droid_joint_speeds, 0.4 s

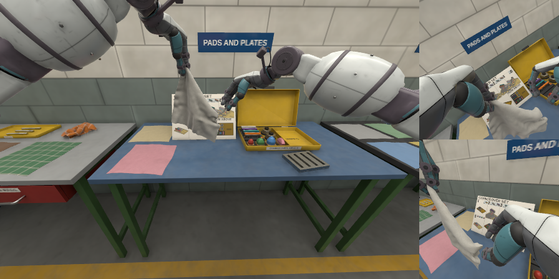R joints 127 45 -73 90 96 -55 41, 858 -76 1143, -7 57 -82, 96 26 10, 29, tips 21 35 153, 29 83 155, 6 84 155. L joints 135 38 -63 94 67 -82 44, 845 98 1277, 24 -13 -96, -95 17 -26, 0, tips 21 -51 153, 34 -62 155, 7 -60 154. Torso joints 324. Base. Camera 257 0 1301, 88 0 -48, 0 -100 0

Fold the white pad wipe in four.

[0.00, 0.00, 0.00, 0.00, 0.00, 0.00, 0.00, 0.53, -0.002, -0.016, -0.001, 0.001, 0.009, -0.002, -0.001, 0.007, -0.001, 0.00, 0.00, 0.00, 0.00, 0.00, 0.00, 0.00, 1.00, 0.000, 0.000, 0.000, 0.000, 0.000, 0.000, 0.000, 0.000, 0.000, 0.000, 0.000, 0.000, 0.000]
